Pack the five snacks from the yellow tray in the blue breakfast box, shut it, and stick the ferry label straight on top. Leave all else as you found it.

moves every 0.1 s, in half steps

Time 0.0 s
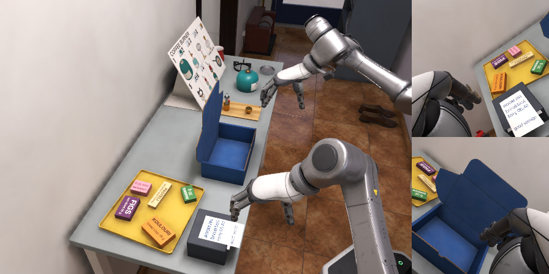C540 R562656476500600500402500522104t509490633i525612635m507613635r489613631e626639541 L531656369500600500598500478104t509510633i525388635m507387635r489387631e580652290

R503498501 L503498501
R503496501 L503494501
R502486499e497490499 L502486499e499490503
R502474499e497478499 L502474499e498478501
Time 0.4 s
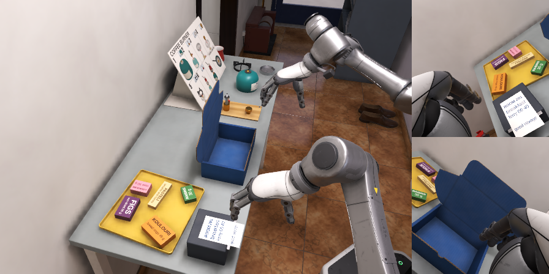C540 R562654476500600500402500522104t509490633i525612635m507613635r489613631e626638541 L531654369500600500598500478104t509510633i525388635m507387635r489387631e580651291

R504462498e497466499 L504462498e498466501
R504454500e497460499 L504454500e497458504
R503444501e499452498 L503444501e496452505
R501450502e499456498 L503448501e497456506
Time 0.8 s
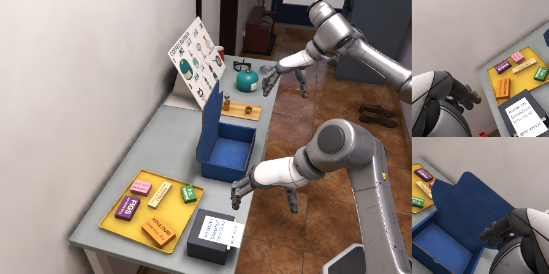C540 R562643476500600500402500522104t509490633i525612635m507613635r489613631e626628540 L532643369500600500598500478104t509510633i525388635m507387635r489387631e579641291

R503460501e497464499 L502460499e497464504
R502458499e497462499 L502458499e497462504
R502454499e497460499 L503454501e497458504
R503458501e497462499 L503458501e497460504
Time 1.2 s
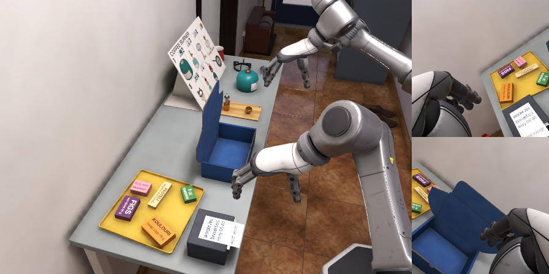C540 R562635476500600500402500522104t509490633i525612635m507613635r489613631e626619540 L532635369500600500598500478104t509510633i525388635m507387635r489387631e579632291

R503456501e497460499 L503456501e497460504
R502454499e497458499 L502454499e499458503
R504456498e497460499 L502456499e499460503
R504456498e497460499 L502456499e497460504
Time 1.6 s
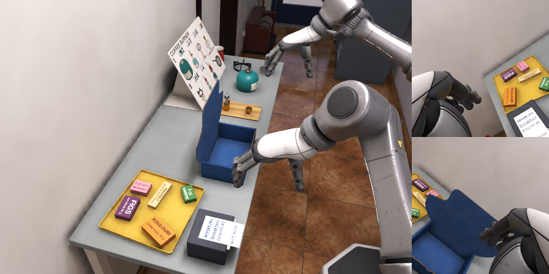C540 R562625476500600500402500522104t509490633i525612635m507613635r489613631e626610540 L531626369500600500598500478104t509510633i525388635m507387635r489387631e579623291

R503456501e497458499 L503454501e497458504
R503456501e500458500 L504454500e499458503
R503460501e499464498 L504460500e496462502
R503462501e497468499 L503464501e497468504
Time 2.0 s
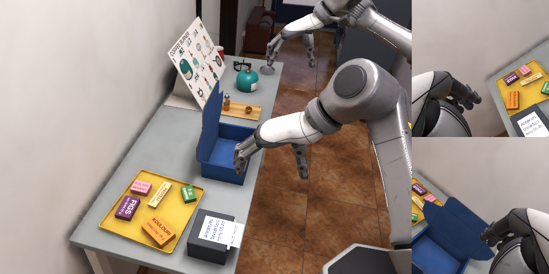C540 R562617476500600500402500522104t509490633i525612635m507613635r489613631e626601540 L532617369500600500598500478104t509510633i525388635m507387635r489387631e579614291

R502464499e497468499 L502466499e496468502
R502474499e498470501 L502472499e500472500
R503484501 L503482501e498484501
R503494501
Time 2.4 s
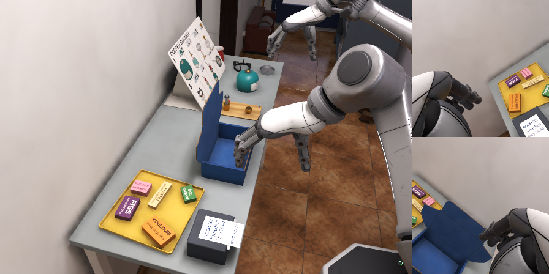C540 R562612476500600500402500522104t509490633i525612635m507613635r489613631e626595541 L532612369500600500598500478104t509510633i525388635m507387635r489387631e580608290

L503498501
hold
hold
hold
B503498500
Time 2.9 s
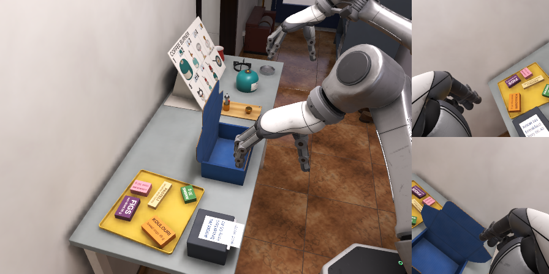C540 R562612476500600500402500522104t509490633i525612635m507613635r489613631e626595541 L531612369500600500598500478104t509510633i525388635m507387635r489387631e580608290

B512491498
B523482496
B533473495
B540468494
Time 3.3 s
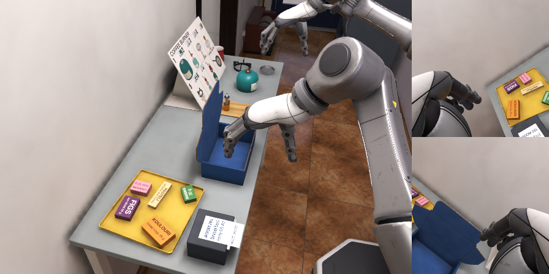C540 R556612485500600500403500523104t509490633i525612635m507613635r489613631e621595550 L524612378500600501597500477104t509510633i525388635m507387635r489387631e571608301

B543466493
B542467493
B536472495
B526480496
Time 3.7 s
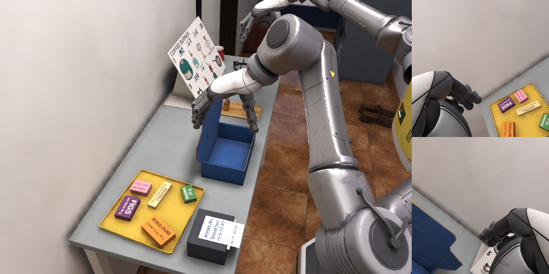C540 R543613507500600500403500524104t509490633i525612635m507613635r489613631e610595568 L509612400501600500597499475104t509510633i525388635m507387635r489387631e556608320

R509494491 B513489498
hold
hold
hold
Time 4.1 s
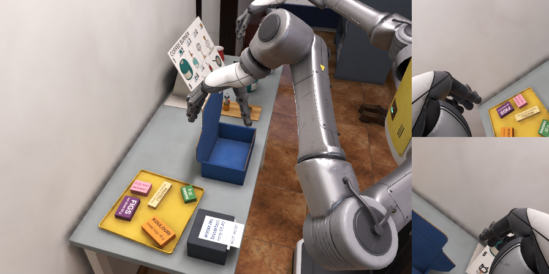C540 R542612509500600500403500525104t509490633i525612635m507613635r489613631e608595572 L508612403500600500597500475104t509510633i525388635m507387635r489387631e553608323

hold
hold
hold
hold
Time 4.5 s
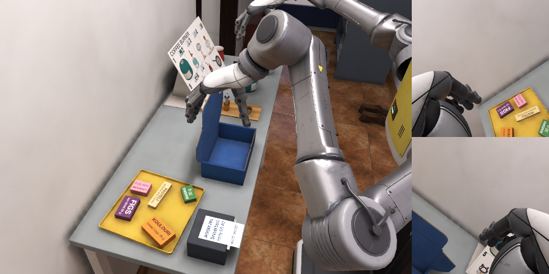C540 R541612510500600500403500525104t509490633i525612635m507613635r489613631e608595572 L507612404501600500597499475104t509510633i525388635m507387635r489387631e553608324

hold
hold
hold
hold
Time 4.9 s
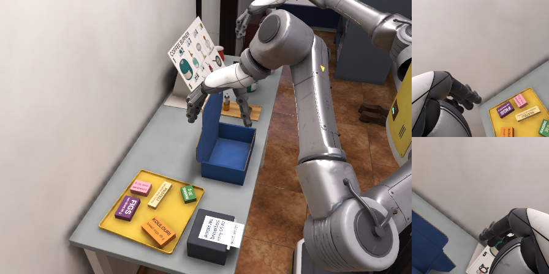C540 R542612509500600500403500525104t509490633i525612635m507613635r489613631e608595572 L507612403500600500597500475104t509510633i525388635m507387635r489387631e553608323

Rr499489501
Rr499455493
Ri501500500r500437468
Rr501449444
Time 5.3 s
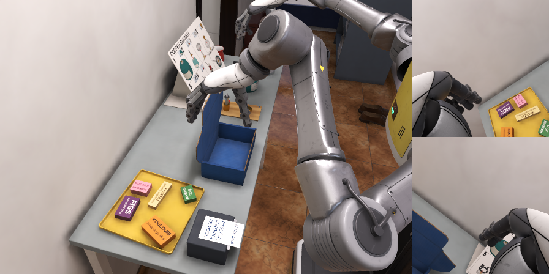C540 R542612509500600500403500525104t509490633i525612635m507613635r487565621e608595572 L507612403500600500597500475104t509510633i525388635m507387635r489387631e553608323

Rr502478451
hold
hold
Rr500500498
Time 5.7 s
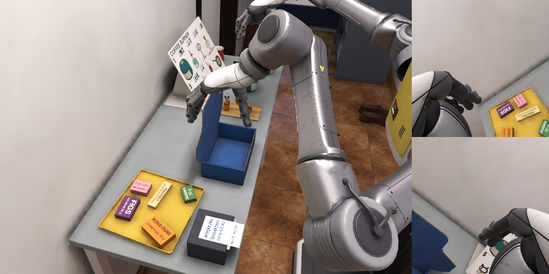C540 R542612509500600500403500525104t509490633i526612635m507613635r489543572e608595572 L507612403500600500597500475104t509510633i525388635m507387635r489387631e553608323

R504500498
R505502493493500499500
R510508484485502497500
R516512474475504495500e505514506
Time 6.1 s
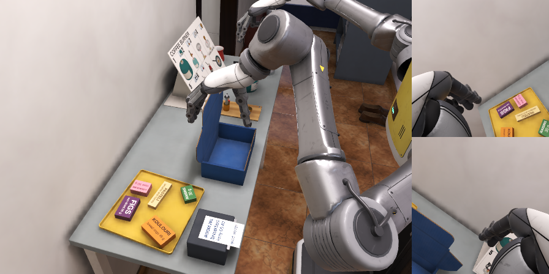C540 R543614507502600492403504526104t509490633i526612635m507613635r489543571e608596572 L507612403500600500597500475104t509510633i525388635m507387635r489387631e553608323

R522516464465506493500e509520509
R528516454454510490500e514528513
R532512445443514485500e517534516
R540506439432518477500e519538515
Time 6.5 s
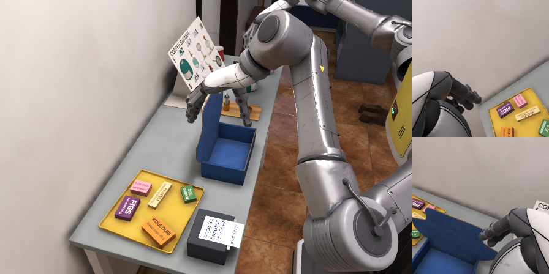C540 R549616495508590457407522529104t509490633i526612635m506613635r489543571e611601575 L507612403500600500597500475104t509510633i525388635m507387635r489387631e553608323

R547494435424524470500e526544520
R550480436416530460500e528548519
R551462442408536449500e532554519
R545446452404540437500e536552522
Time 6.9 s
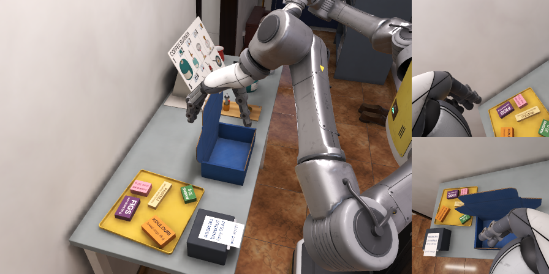C540 R559609479514543411428566522104t509490633i526612635m506613635r489543571e617610579 L507612403500600500597500475104t509510633i525388635m507387635r489387631e553608323

R537430467400542424500e541554519
R524420490398544411500e549558520
R507414514396546399500e555554519
R490418537394544386500e556554516
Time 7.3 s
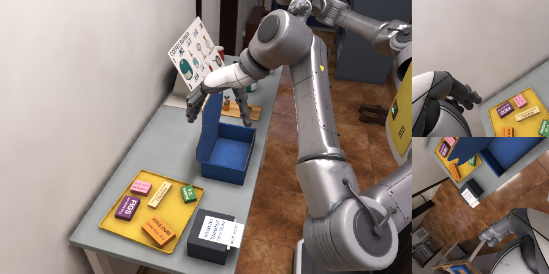C540 R561589478483471406489595472104t509490633i526612635m506613635r489543571e627619583 L507612403500600500597500475104t509510633i525388635m507387635r489387631e553608323

R471430562394540377500e557552513
R456452584392534369500e560550512
R445476598392528365500e558546508
R441504607391524363500
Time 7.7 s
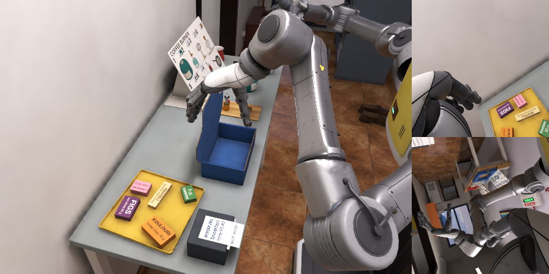C540 R548580498423461450543527414104t509490633i526612635m506613635r489543571e640627586 L507612403500600500597500475104t509510633i525388635m507387635r489387631e553608323

R441534612392522365500
R447562611391518367500
R455586604389518373500
R466602594391518376500
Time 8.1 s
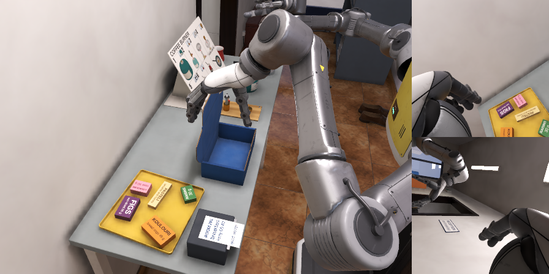C540 R536597522407521469506428431104t509490633i526612635m506613635r489543571e654632588 L507612404500600500597500475104t509510633i525388635m507387635r489387631e553608323

R481614580395518383500
R495620568399520392500
R506622555406522400500
R516618544414524407500
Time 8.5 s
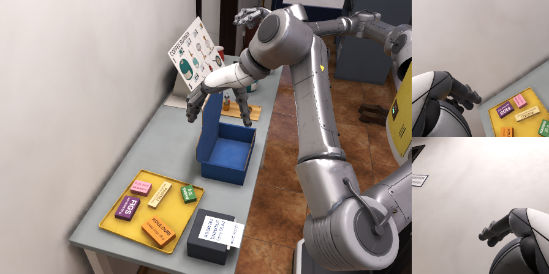C540 R536624535435556449437423496104t509490633i526612635m506613635r489543571e666634588 L507612404500600500597500475104t509510633i525388635m507387635r489387631e553608323

R524610533423524416500
R531600525432522425500
R533586517442520436500
R531572508452518446500e521502498
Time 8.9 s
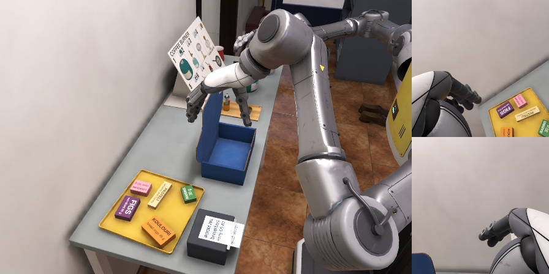C540 R543645539456554429410473535104t509490633i526612635m506613635r489543571e674633587 L507612404500600500597500475104t509510633i525388635m507387635r489387631e553608324

R528558506464516456500
R523542501474512468500
R516526501484508479500
R509512500492504488500
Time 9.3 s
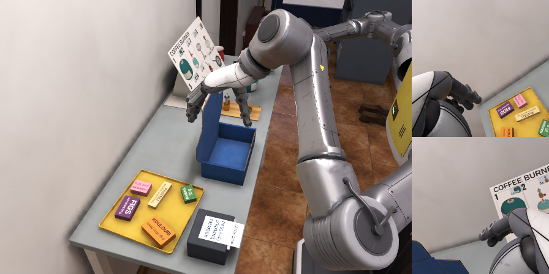C540 R547653540461550422411500545104t509490633i526612635m506613635r489543571e677634587 L507612404500600500597500475104t509510633i525388635m507387635r489387631e553608324

hold
hold
R503498496
hold
hold
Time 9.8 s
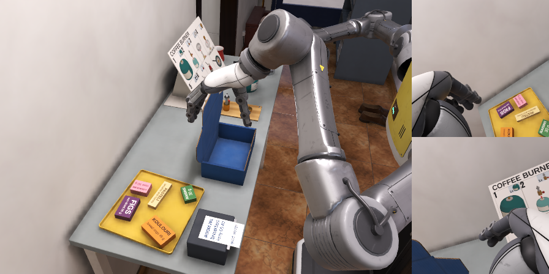C540 R547653540461550422411500545104t509490633i526612635m506613635r489543571e677633587 L507612404500600500597500475104t509510633i525388635m507387635r489387631e553608324

Lr500507501
R502498499 Lr499535497
Li501500500r500564471
Lr500557450
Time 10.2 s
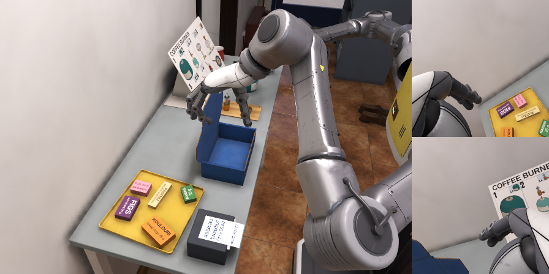C540 R547654540461550422411500545104t509490633i526612635m506613635r489543571e677633587 L507612404500600500597500475104t509510633i525388635m507387635r486443614e553608324

Lr503528448
hold
hold
Lr500500497
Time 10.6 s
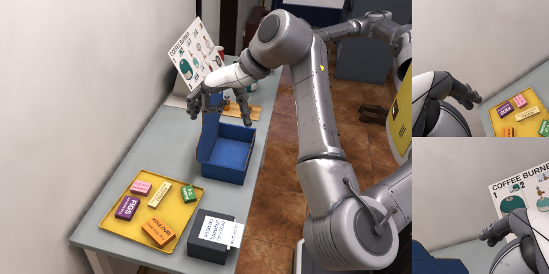C540 R547653540461550422411500545104t509490633i526612635m506613635r489543571e677633587 L507612404500600500597500475104t509510633i526388635m507387635r489457573e553608324

L496508497500496500500t501495501i500504501m500503500e501500497
L485530497500490500500t501492501i500507501m500507500e507490492
L473552496500482500500t502490500i500509500m500509500e503506496
L461570495500476500500t502490500i500510500m500510500e494530505
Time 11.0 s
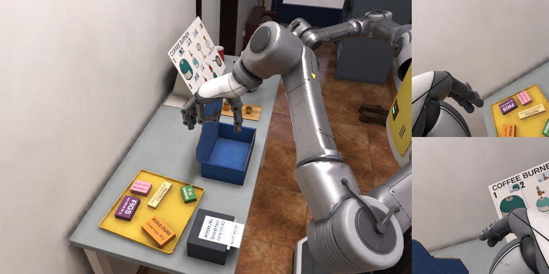C540 R548653540461550422411500545104t509490633i526612635m506613635r489543571e677633587 L503620403501600500599499485087t510500634i526397636m506396635r489457572e554608323

L454580494501472502500t501491500i500510500m500510500
L453586495501470502500t501496500i500504500m500505500
L452590494501468502500t500497500i500503500m500505500
L453590495499468503500t500492500r500500499
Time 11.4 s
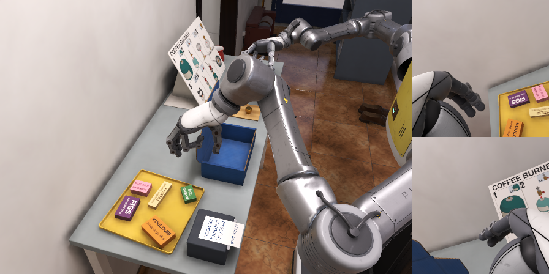C540 R547654540461550422411500545104t509490633i526612635m506613635r489543571e677633587 L492639402501600500600499507073t511493634i526404636m506404635r489457572e551617326

L452588494498468501500t500499500i500499500m500501500
L450590494500468500500t500498500i500500499m500502500
L450590494501470502500t500503500i500501500m501500500
L453590495499470503500
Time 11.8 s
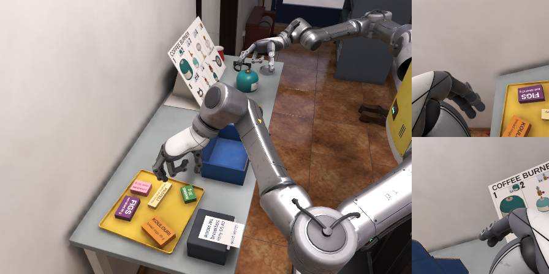C540 R547654540461550422411500545104t509490633i526612635m506613635r489543571e677633587 L481658401501600501596499529070t512491634i526405636m507406635r489457571e549628332

L453590495499468503500m500499500e487544540
L453590495499468503500e487542545
L450588494499468503500e487542549
L450588494499470503500
